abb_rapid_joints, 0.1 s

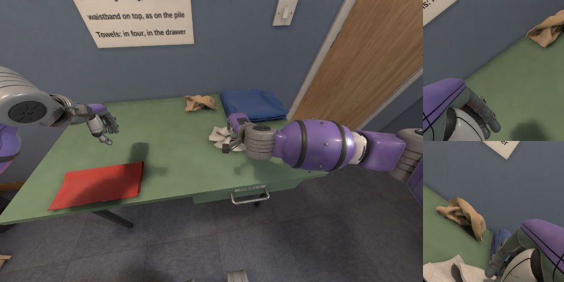R joints 93 52 -87 121 3 -69 87, 562 -149 849, 41 0 -91, 91 0 41, 15, tips 15 31 124, 21 64 125, 4 58 126, -13 63 121. L joints 78 59 -38 121 51 -86 45, 522 247 933, 0 0 -100, -100 0 0, 32, tips 15 -23 124, 21 -70 125, 4 -71 125, -12 -71 122. Torso joints 370. Base. Head -9 49. Camera 181 -12 1246, 65 -10 -75, -15 -99 0
T_ROB_R: MoveAbsJ [92.7,52.5,-87.0,121.4,3.4,-68.8,87.0], vmax, fine, tool0;
T_ROB_R: g_MoveTo 14.8;
T_ROB_R: Set_thumb [15.1,31.2,124.4];
T_ROB_R: Set_index [21.3,63.6,125.3];
T_ROB_R: Set_middle [4.0,58.4,125.6];
T_ROB_R: Set_ring [-12.8,63.4,121.2];
T_ROB_L: MoveAbsJ [78.0,59.2,-38.5,120.7,50.7,-85.5,45.5], vmax, fine, tool0;
T_ROB_L: g_MoveTo 32.0;
T_ROB_L: Set_thumb [15.1,-23.4,124.1];
T_ROB_L: Set_index [21.2,-70.2,125.5];
T_ROB_L: Set_middle [4.0,-70.7,125.1];
T_ROB_L: Set_ring [-12.5,-70.8,121.5];
Set_torso [370.0];
Set_base [0.0,0.0,0.0];
Set_head [-8.7,48.7];

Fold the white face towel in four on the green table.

T_ROB_R: MoveAbsJ [92.4,52.6,-87.0,121.7,3.2,-69.0,87.2], vmax, fine, tool0;
T_ROB_R: g_MoveTo 6.9;
T_ROB_R: Set_thumb [15.1,35.2,124.4];
T_ROB_R: Set_index [21.3,58.6,125.2];
T_ROB_R: Set_middle [4.0,52.4,125.6];
T_ROB_R: Set_ring [-12.8,59.4,121.2];
T_ROB_L: Set_thumb [15.1,-23.5,124.1];
T_ROB_L: Set_index [21.3,-70.5,124.9];
T_ROB_L: Set_middle [4.5,-70.9,124.8];
T_ROB_L: Set_ring [-12.3,-71.3,121.9];
Set_base [-0.1,0.2,0.0];
